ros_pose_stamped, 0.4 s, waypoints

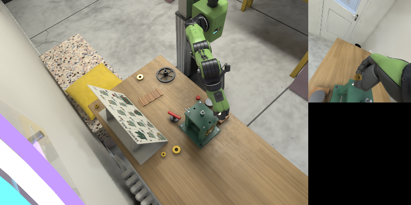R 632 -500 229, 0 0 -100, 96 -27 0, 18, tips 16 31 124, 24 65 126, 6 63 125, -10 43 56. Base. Camera 865 -895 1071, -46 20 -86, 57 82 -11
pose: {position: {x: 0.6320, y: -0.4995, z: 0.2292}, orientation: {x: 0.797, y: 0.604, z: 0.000, w: 0.000}}
gripper: {position: 0.0179}
thumb: {thumb_x: 0.0164, thumb_y: 0.0311, thumb_z: 0.1242}
index: {index_x: 0.0236, index_y: 0.0652, index_z: 0.1256}
middle: {middle_x: 0.0064, middle_y: 0.0630, middle_z: 0.1249}
ring: {ring_x: -0.0099, ring_y: 0.0430, ring_z: 0.0560}
base: {forward: 0.0000, left: 0.0000, turn_left: 0.000}

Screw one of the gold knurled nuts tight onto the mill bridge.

pose: {position: {x: 0.6287, y: -0.5046, z: 0.2171}, orientation: {x: 0.824, y: 0.567, z: -0.003, w: 0.000}}
gripper: {position: 0.0029}
thumb: {thumb_x: 0.0160, thumb_y: 0.0411, thumb_z: 0.1212}
index: {index_x: 0.0227, index_y: 0.0596, index_z: 0.1242}
middle: {middle_x: 0.0063, middle_y: 0.0576, middle_z: 0.1228}
ring: {ring_x: -0.0099, ring_y: 0.0431, ring_z: 0.0560}
